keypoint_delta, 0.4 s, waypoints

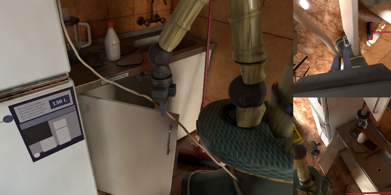R 68 475 613, 11 99 -2, 28 -1 96, 8. Camera 1282, 0 56 83, 100 -1 0

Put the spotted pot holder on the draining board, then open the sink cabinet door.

R530491581522498502518498494
